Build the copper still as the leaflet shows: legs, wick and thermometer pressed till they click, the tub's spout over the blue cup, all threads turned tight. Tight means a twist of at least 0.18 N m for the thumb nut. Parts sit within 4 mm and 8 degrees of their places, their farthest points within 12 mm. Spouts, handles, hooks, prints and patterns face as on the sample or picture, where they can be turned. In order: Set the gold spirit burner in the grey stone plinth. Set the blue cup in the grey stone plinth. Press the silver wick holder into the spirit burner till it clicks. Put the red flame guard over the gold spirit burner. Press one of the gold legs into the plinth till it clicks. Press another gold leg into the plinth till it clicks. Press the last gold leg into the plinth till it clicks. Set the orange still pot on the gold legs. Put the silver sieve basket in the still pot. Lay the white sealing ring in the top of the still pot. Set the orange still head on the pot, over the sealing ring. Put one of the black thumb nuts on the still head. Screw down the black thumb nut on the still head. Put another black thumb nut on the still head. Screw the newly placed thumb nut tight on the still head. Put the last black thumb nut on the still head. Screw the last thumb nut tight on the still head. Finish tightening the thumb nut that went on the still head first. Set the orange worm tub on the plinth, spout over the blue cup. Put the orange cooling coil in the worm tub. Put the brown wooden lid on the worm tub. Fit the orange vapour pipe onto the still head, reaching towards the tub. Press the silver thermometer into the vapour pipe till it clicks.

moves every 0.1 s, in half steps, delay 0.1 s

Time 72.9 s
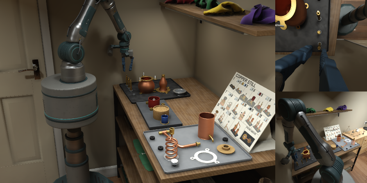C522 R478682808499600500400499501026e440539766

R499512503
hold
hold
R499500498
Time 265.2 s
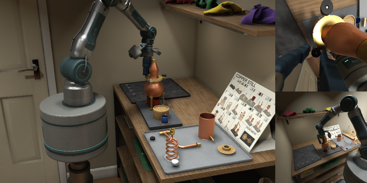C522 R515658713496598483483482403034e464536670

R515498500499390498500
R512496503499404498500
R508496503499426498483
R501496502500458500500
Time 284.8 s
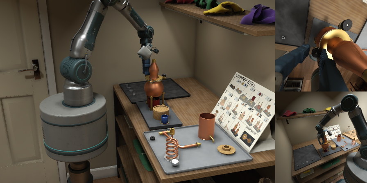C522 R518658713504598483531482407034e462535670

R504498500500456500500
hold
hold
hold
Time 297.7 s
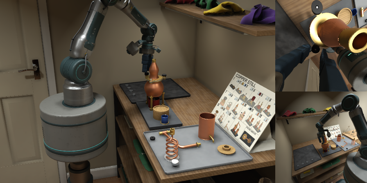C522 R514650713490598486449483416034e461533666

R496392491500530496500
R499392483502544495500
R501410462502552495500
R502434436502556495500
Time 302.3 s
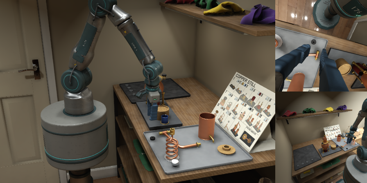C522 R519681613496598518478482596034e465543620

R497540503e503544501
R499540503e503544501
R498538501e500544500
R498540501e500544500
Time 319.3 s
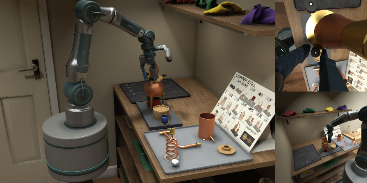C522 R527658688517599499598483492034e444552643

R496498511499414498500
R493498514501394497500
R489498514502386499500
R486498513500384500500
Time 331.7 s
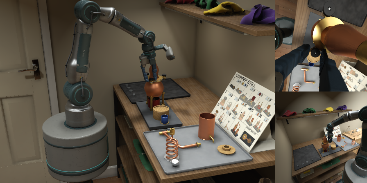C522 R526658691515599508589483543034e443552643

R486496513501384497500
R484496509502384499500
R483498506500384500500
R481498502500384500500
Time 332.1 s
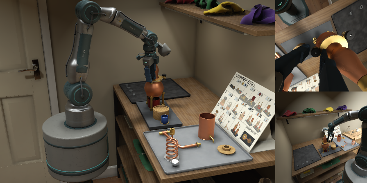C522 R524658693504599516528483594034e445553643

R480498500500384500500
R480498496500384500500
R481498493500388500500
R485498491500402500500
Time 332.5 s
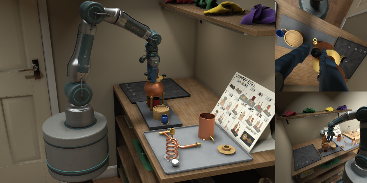C522 R520658693491599514450483585034e449554644

R487498491500422500500
R493498494500456500500
hold
R499498498500498500500
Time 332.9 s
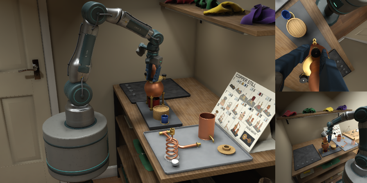C522 R519658692486599510423483561034e451554645

hold
hold
R500498496500502500483
R502498495
hold
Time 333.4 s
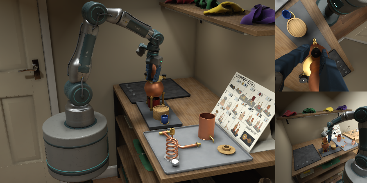C522 R519658691486598510423483562034e451554645

R501498497500504500500
R504496500500528500500
R506496504502556499500
R509496505502586499500
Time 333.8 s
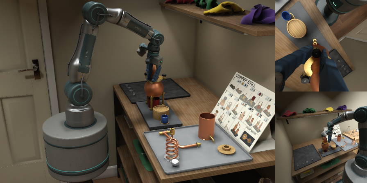C522 R520658691487598512432482571025e451554645

R513496505500606500500
R514496502500614500500
R515496500500616500500
R514496496502616499500
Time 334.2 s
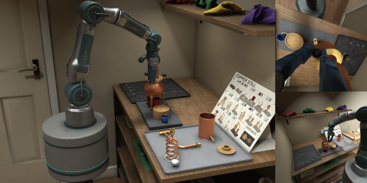C522 R522658693499599517498483599025e446553643

R513496494500616500490
R512496492500614500500
R510496489500614500500
R508496488500616500500
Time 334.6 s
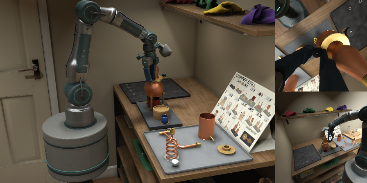C522 R525658691512599512571483568024e443552642

R505496487500614500500
R503496488500598500500
R501498488500576500510
R501498493500544500500
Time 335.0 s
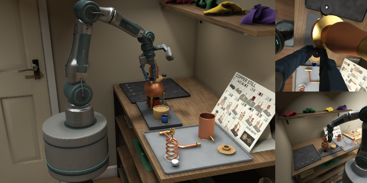C522 R526658689517599501599483502024e443552643

R500498496500518500500
hold
hold
R499498498
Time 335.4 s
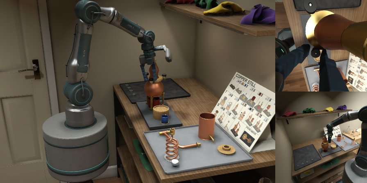C522 R526658688517599498598483488034e443552644

R504498498500494500500
R503498503500470500500
R499496507500442500500
R496496511499414498500
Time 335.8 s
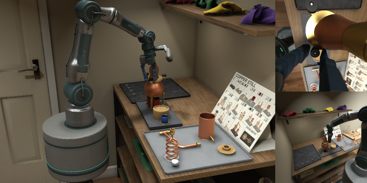C522 R527658689517599501599483502034e443552643

R493498514501396497500
R491498513502386499500
R488498512500384500500
R484496509499384498500
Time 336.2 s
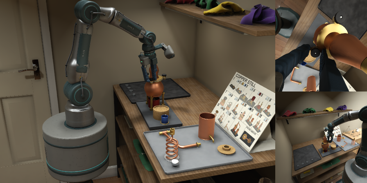C522 R526658692512599512571483568034e444552642

R481498506501384497500
R481498502502384499500
R482498499500386500500
R481498497500384500500
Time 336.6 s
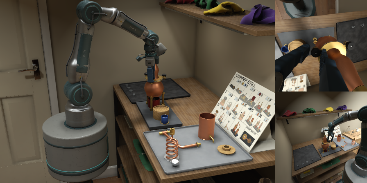C522 R522658693500599517498483598034e447553643

R481498493500388500500
R484498490500402500500
R489498490500422500500
R493498494500454500500
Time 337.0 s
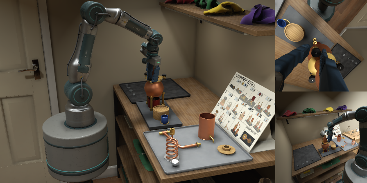C522 R520658692489599513437483576034e450554645

hold
hold
hold
R500498496500502500483
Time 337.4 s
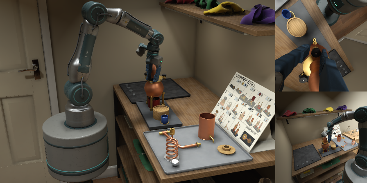C522 R519658692486598511423483561034e451554645

R502498495
R502498495500500500500
R501498497500504500500
R503496501500528500500
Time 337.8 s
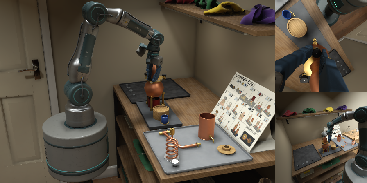C522 R519658691486598511424482562025e451554645

R506496504500558500500
R509496505500586500490
R512496503500606500500
R514496502500614500500
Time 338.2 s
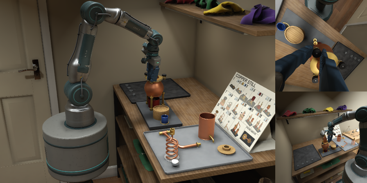C522 R521658692493599516469483593025e448553644

R515496500502614499500
R514496498502614499500
R513496494500616500500
R511496491500616500500
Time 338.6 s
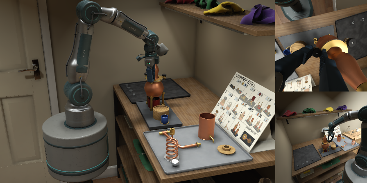C522 R524658692506598516538483591025e445553642

R510496489500616500500
R508496488500614500500
R505496487500612500500
R503496488500598500500
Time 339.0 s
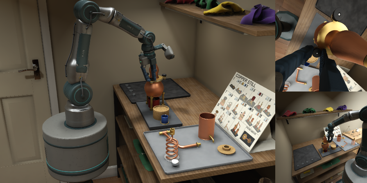C522 R526658690516599505595483525024e443552643

R502498490500578500510
R501498493500546500500
hold
hold
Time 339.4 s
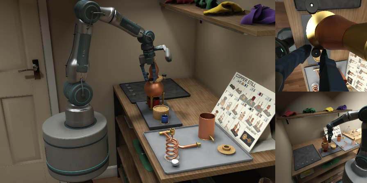C522 R527658689517598498598483488034e443552644

hold
R499496498
R502498499500494500500
R503498501500472500500
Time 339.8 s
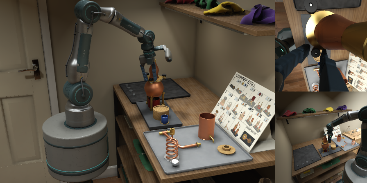C522 R527658689517598498598483489034e443552644

R501498506500444500500
R496496511499416498500
R493498514501398497500
R491498513502390499500
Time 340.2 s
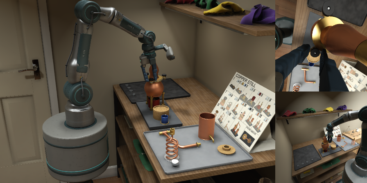C522 R526658691516599507589483542034e443552643

R488498512500388500500
R486496508499388498500
R483498506500386500500
R481498502502386499500
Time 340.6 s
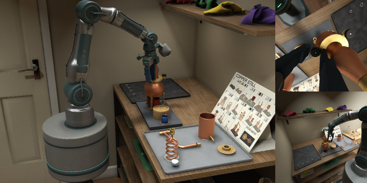C522 R524658693507599515541483590034e444552642

R480498500502388499500
R481496497500388500500
R481498493500388500500
R484498490500386500500
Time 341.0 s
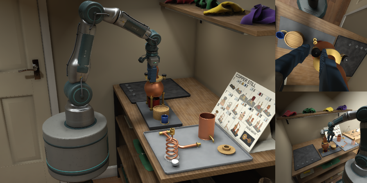C522 R520658693492598515455483587034e449554644

R485498487500390500500
R488498488500404500500
R491498489500426500500
R494498492500456500500
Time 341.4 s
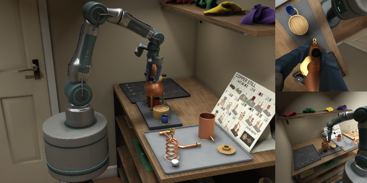C522 R518658691484598508412482544034e452554646

hold
hold
hold
R501498497500500500480
R503498497
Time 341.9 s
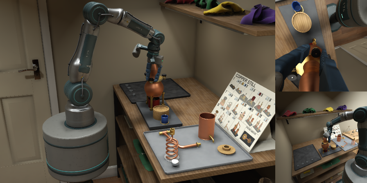C522 R518658690483598506407482532034e453555646

R503498497
R502498499499504498500
R503498501499524498500
R503498503500546500500
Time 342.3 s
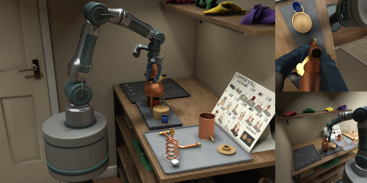C522 R519658690483598506408483534034e453555646

R504498505500568500500
R508498507500582500500
R510496507502590499500
R511496506502592499500
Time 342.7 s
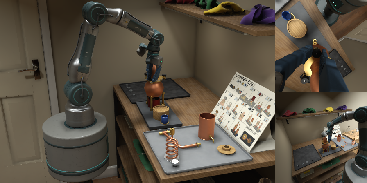C522 R520658692488598512435482574025e450554645

R511496504500592500500
R512496503500590500500
R513496501502590499500
R513496499501592497500
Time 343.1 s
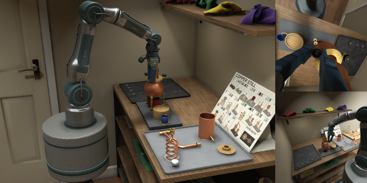C522 R522658693496599517486483598025e448553643

R512496497499592498500
R511496495500588500500
R508496494502576499500
R506496495502560499500
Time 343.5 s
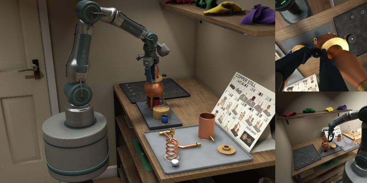C522 R524658692508599515553483583025e444552642

R505496496499536498500
hold
hold
R500496500502500499500
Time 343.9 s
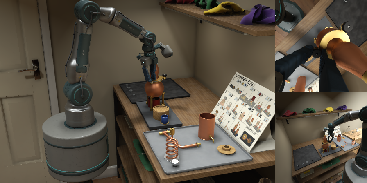C522 R525658692512599512570483570025e443552642

hold
hold
R503496497501516497500
R504494494501532497500
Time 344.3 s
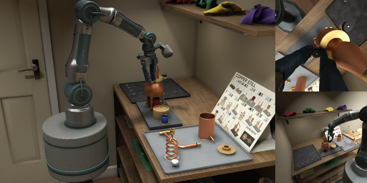C522 R525658692512599512570483569025e443552642

R506494493501538497500
R504494494501538497500
R504494494501540497500
R504494494501540497500
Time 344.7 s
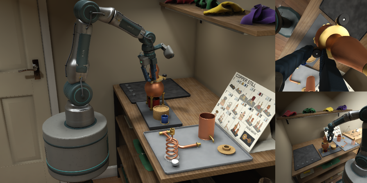C522 R526658691515599509586483548025e442552642

R503494492499540498500
R503494492499538498500
R501494493501538497500
R501494493502538499500
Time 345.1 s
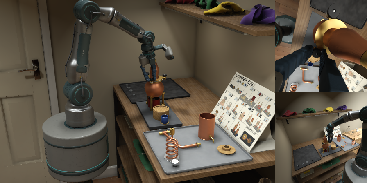C522 R526658690517598504595483526025e442552643

R502496495500526500500
hold
hold
hold
